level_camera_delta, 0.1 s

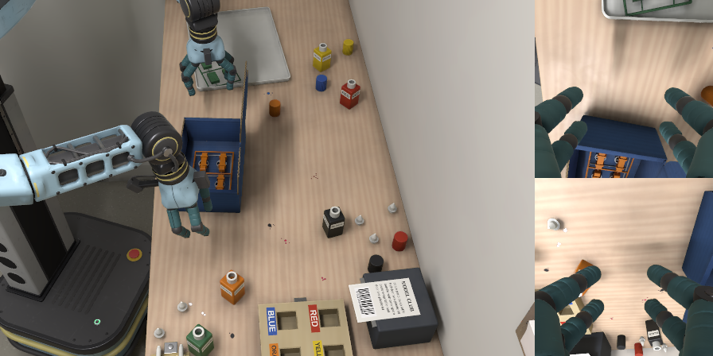R -131 942 693, 21 98 -1, 4 0 100, 41, tips 18 -28 131, 19 29 132, -19 28 131, -19 -28 131. L -134 977 1114, 3 100 -1, 98 -2 20, 73, tips 19 44 131, 19 -45 131, -19 -45 131, -19 44 131. Base. Camera 1903, 0 77 64, 100 0 0

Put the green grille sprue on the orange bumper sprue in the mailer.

R500500500500500500501t500500500i500500500m500500500r500500500 L502505573501491502499t500500500i500500500m500500500r500501500 B500500500
